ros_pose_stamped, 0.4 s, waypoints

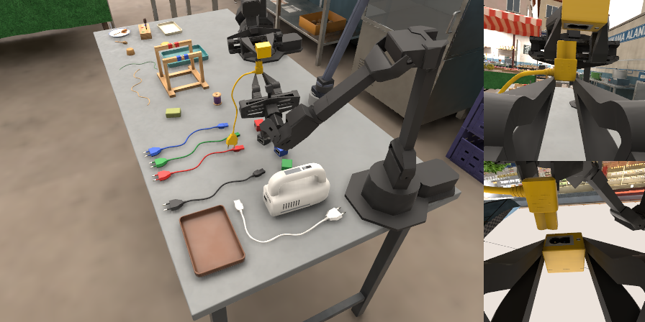R 308 166 324, 14 98 17, -99 13 6, 34. L 317 176 258, -8 -96 29, -99 10 6, 17. Camera 605 911 695, -22 -70 -68, -95 32 -2
right_pose: {position: {x: 0.3078, y: 0.1662, z: 0.3240}, orientation: {x: -0.408, y: 0.501, z: 0.517, w: 0.562}}
right_gripper: {position: 0.0341}
left_pose: {position: {x: 0.3169, y: 0.1756, z: 0.2579}, orientation: {x: 0.419, y: -0.427, z: 0.523, w: 0.608}}
left_gripper: {position: 0.0173}

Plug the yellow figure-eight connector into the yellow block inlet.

right_pose: {position: {x: 0.3080, y: 0.1661, z: 0.3239}, orientation: {x: -0.407, y: 0.501, z: 0.517, w: 0.562}}
right_gripper: {position: 0.0241}
left_pose: {position: {x: 0.3150, y: 0.1730, z: 0.2646}, orientation: {x: 0.411, y: -0.431, z: 0.521, w: 0.612}}
left_gripper: {position: 0.0073}
